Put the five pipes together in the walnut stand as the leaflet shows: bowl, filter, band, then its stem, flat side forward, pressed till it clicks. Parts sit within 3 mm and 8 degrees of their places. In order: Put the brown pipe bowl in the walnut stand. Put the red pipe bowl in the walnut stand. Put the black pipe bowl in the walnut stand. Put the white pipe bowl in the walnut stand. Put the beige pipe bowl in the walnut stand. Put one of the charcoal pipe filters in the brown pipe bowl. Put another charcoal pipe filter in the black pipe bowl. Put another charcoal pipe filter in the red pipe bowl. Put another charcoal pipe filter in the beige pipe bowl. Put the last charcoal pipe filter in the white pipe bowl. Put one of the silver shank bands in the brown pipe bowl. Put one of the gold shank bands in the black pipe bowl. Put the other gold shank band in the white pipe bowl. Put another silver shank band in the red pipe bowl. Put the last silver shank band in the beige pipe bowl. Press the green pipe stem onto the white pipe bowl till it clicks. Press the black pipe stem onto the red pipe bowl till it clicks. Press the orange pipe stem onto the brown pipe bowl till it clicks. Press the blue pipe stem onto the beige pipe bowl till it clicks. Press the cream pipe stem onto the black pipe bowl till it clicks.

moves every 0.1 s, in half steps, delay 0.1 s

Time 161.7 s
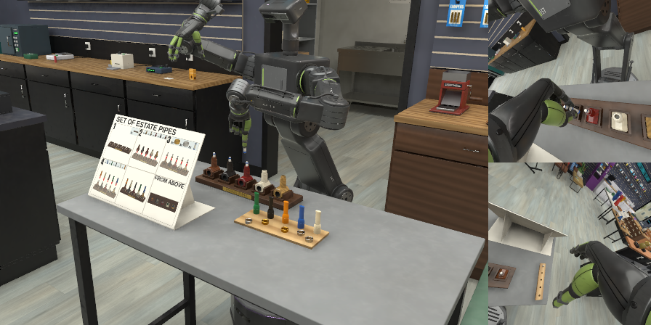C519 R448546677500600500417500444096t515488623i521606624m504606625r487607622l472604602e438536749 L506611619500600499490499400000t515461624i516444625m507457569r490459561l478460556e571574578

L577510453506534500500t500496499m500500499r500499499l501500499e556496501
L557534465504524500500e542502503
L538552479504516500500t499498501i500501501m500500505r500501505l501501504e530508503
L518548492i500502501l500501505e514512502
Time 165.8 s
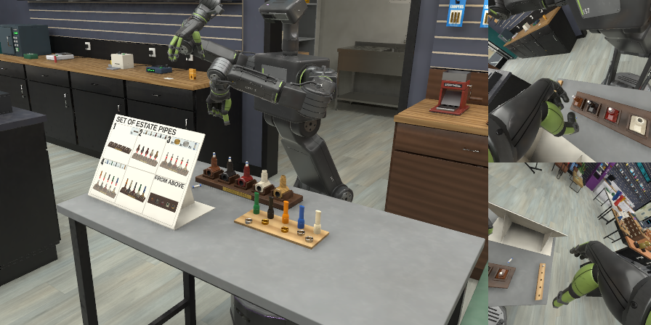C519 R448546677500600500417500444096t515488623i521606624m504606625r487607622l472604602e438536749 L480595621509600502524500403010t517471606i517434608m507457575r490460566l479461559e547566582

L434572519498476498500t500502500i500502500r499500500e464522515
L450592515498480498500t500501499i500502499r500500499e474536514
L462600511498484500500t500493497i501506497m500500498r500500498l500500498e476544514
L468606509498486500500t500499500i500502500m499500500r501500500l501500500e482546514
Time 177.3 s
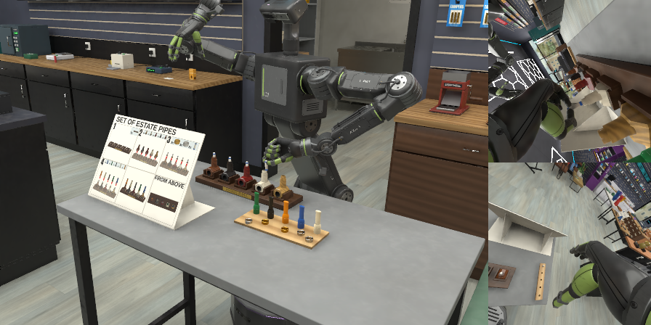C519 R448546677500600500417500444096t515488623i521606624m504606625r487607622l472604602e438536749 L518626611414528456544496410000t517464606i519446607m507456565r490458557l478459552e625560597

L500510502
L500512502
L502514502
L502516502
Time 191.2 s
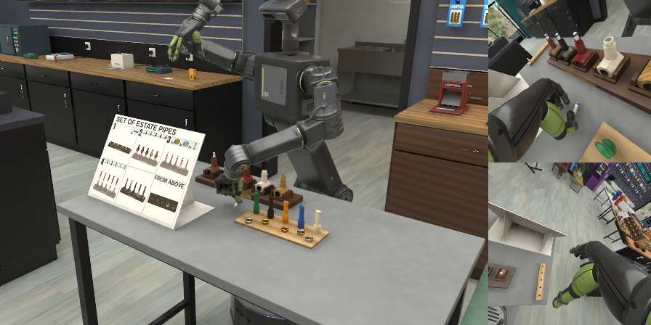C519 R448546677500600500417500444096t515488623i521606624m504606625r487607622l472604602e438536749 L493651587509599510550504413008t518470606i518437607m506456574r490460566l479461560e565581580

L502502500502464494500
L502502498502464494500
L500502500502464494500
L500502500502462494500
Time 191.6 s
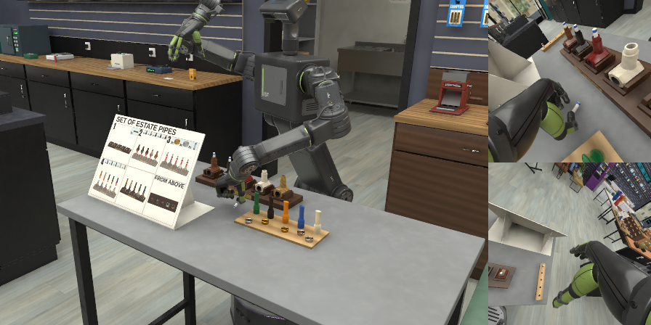C519 R448546677500600500417500444096t515488623i521606624m504606625r487607622l472604602e438536749 L493652586511598514569503428008t517470606i518436608m506456574r490460566l479461560e569580579

L502502500502462494500
L502502498502464494500
L500502498502464494500
L500502500502464494500
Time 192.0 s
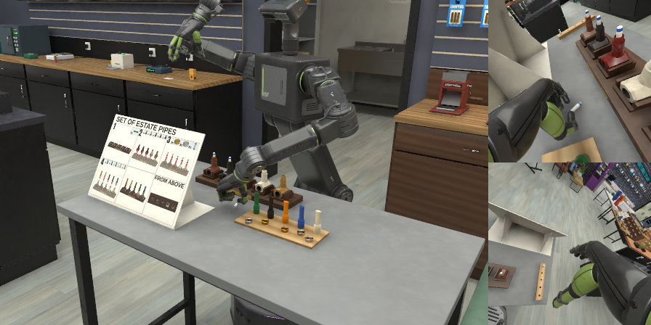C519 R448546677500600500417500444096t515488623i521606624m504606625r487607622l472604602e438536749 L493653586511598519587500450008t517470606i518436608m506456574r490460566l479461560e574579579

L502500500502468496500
L502500500502474496500
L500500500500482498500
L500498502500490498500
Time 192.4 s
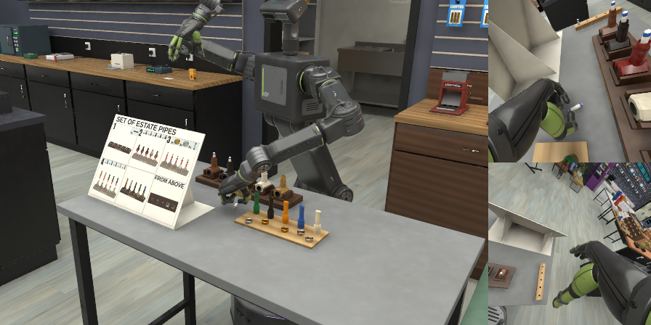C519 R448546677500600500417500444096t515488623i521606624m504606625r487607622l472604602e438536749 L493653585510597523595498470008t517470606i518436608m506456574r490460566l479461560e578578579

hold
hold
hold
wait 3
L500502500500500504500
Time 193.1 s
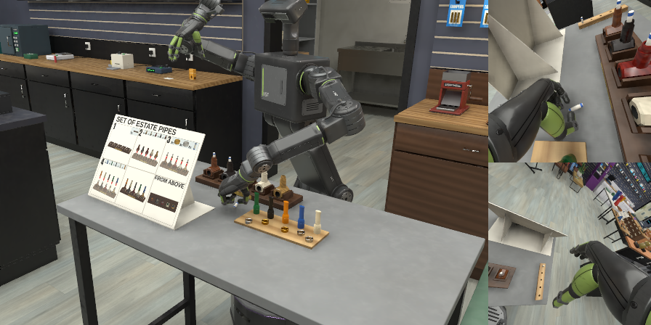C519 R448546677500600500417500444096t515488623i521606624m504606625r487607622l472604602e438536749 L493653585510597524596497473008t517470606i518436608m506456574r490460566l479461560e579578579

L498506500500500506500
L498510500
L498514502
L500516502
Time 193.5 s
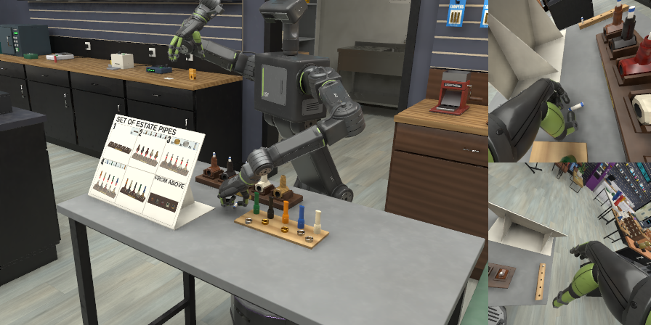C519 R448546677500600500417500444096t515488623i521606624m504606625r487607622l472604602e438536749 L493655585507597524596500473008t517470606i518436608m506456574r490460566l479461560e579579579

L502514502
L502508502
hold
L502502502
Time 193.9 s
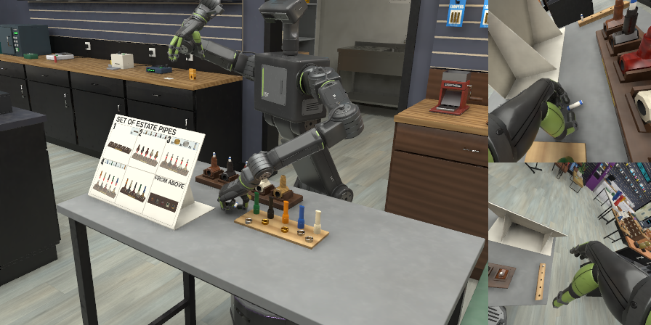C519 R448546677500600500417500444096t515488623i521606624m504606625r487607622l472604602e438536749 L493658585507597524596500473008t517470606i518436608m506456574r490460566l479461560e578580579

Lt500495500i500505500
hold
hold
Li501504500
Li501504500
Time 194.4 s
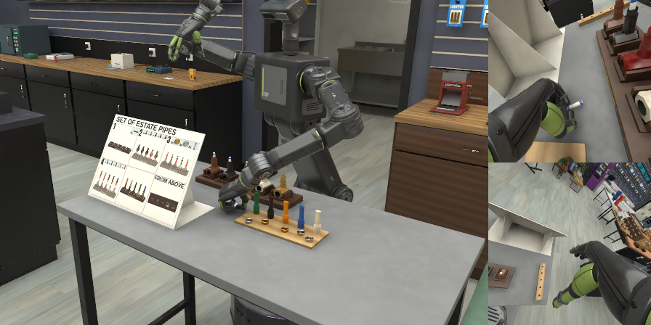C519 R448546677500600500417500444096t515488623i521606624m504606625r487607622l472604602e438536749 L493658585507597524596500473002t518466606i518440607m506456574r490460566l479461560e578581579

Lt500499501i501504501
Lt500498501i500504501
Lt500501500i499500500
L502500504t500499498i500501498m500500498r500500498l500500498
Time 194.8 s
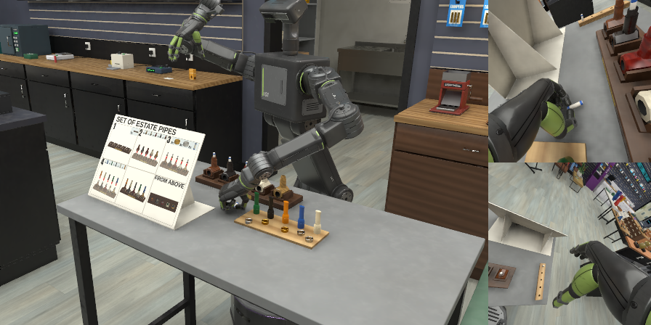C519 R448546677500600500417500444096t515488623i521606624m504606625r487607622l472604602e438536749 L493658585507597524596500473000t518464606i519444608m506456574r490460566l479461560e578580579

Lt500498498i500502498m500500497r500500497l501500497
L502496502t500497499i500503499
Lm500500497r500500497l501499497
L500492502m500500497r500500497
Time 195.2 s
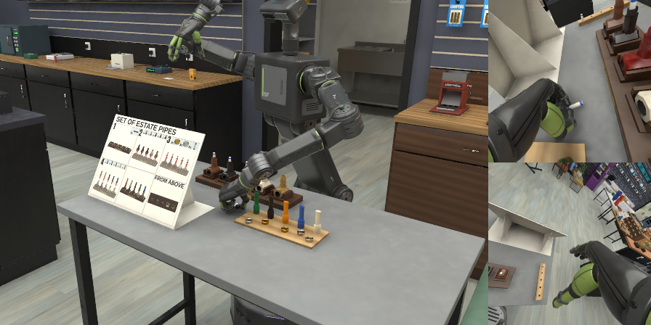C519 R448546677500600500417500444096t515488623i521606624m504606625r487607622l472604602e438536749 L493658585507597524596499473000t518464605i519445607m506456572r490460564l479461557e578580579

L500490502t500499500m500500497l500500498
L500486502m500500497r500499498l500500498
L500482502l500500499
L502478502t500498499m500500499
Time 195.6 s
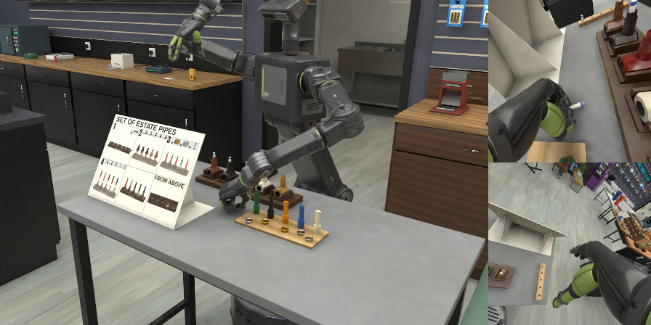C519 R448546677500600500417500444096t515488623i521606624m504606625r487607622l472604602e438536749 L493657585507597524596499473000t518464606i519445607m507456568r490460561l479460555e578580579

L502478504
L500486504
hold
hold
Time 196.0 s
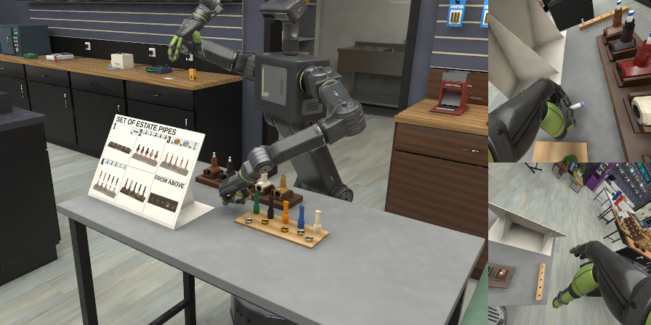C519 R448546677500600500417500444096t515488623i521606624m504606625r487607622l472604602e438536749 L493653585507597524596499473000t518464606i519445607m507456567r490459560l479460554e580578579

hold
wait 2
L494474486498498512500
L489450468496494524500
L487438456493492532500
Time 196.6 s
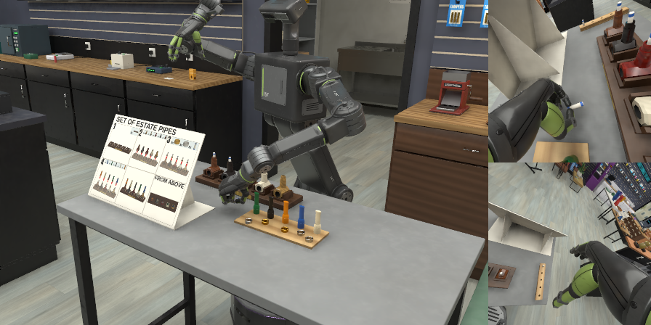C519 R448546677500600500417500444096t515488623i521606624m504606625r487607622l472604602e438536749 L492651584504597523596503473000t518464606i519445607m507456567r490459560l479460554e581578579

L483436454493494536500
L481438452493494536500
L481438450493492538500
L481440452493492538500
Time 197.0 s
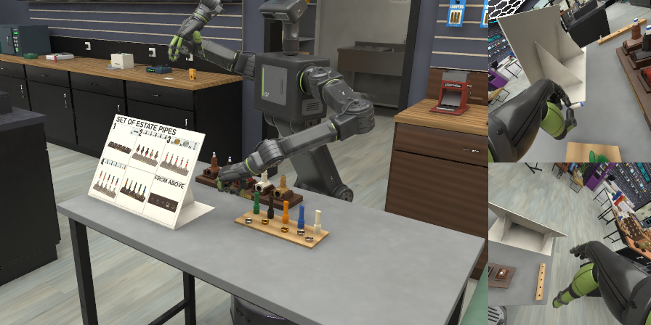C519 R448546677500600500417500444096t515488623i521606624m504606625r487607622l472604602e438536749 L487636571475595517593529478000t518464606i519445607m507456567r490459560l479460554e589577580

L481440452491492536500
L481440452491492536500
L481440452493492538500
L481440452493494538500
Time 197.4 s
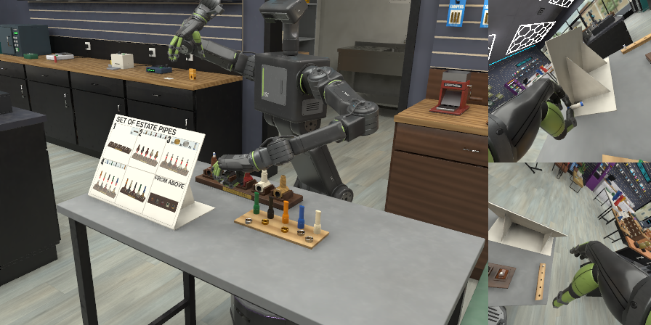C519 R448546677500600500417500444096t515488623i521606624m504606625r487607622l472604602e438536749 L482625561452587510585549481000t518464606i519445607m507456567r490459560l479460554e591579581

L481440452493494536500
L479440452493492538500
L479442452491492538500t500497499
L479442452491492536500i500503499m500500499r500499499l500499499
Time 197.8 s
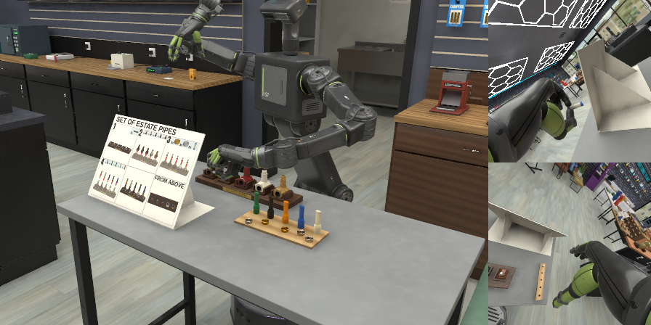C519 R448546677500600500417500444096t515488623i521606624m504606625r487607622l472604602e438536749 L477611549429570503569570482000t518464606i519445607m507456567r490459560l479460554e589583582

L479442454493492536500
L481450460493494532500t500498500i500502499
L485460468494496526500l500500501
L490474482496496516500m500500501r500500501
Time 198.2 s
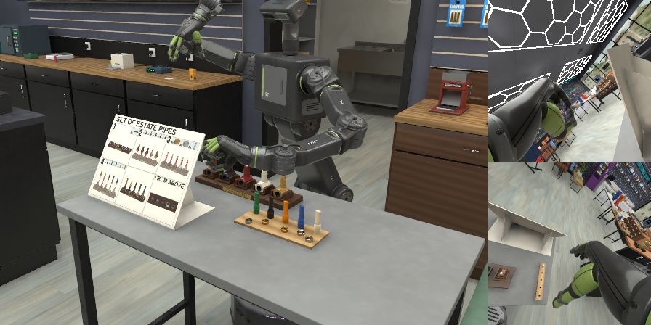C519 R448546677500600500417500444096t515488623i521606624m504606625r487607622l472604602e438536749 L472599538414550495550585481000t517464606i519445608m507456567r490458559l478459553e581589582

L498490498
L502496504
hold
hold
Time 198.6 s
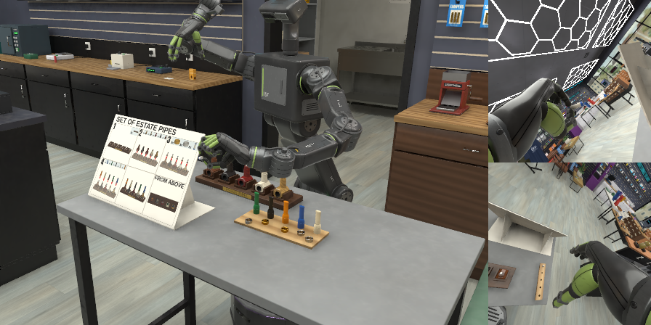C519 R448546677500600500417500444096t515488623i521606624m504606625r487607622l472604602e438536749 L471596535410544493544587480000t517464606i519445608m507456567r490458560l478459555e578591582

hold
hold
L500496506
hold
hold
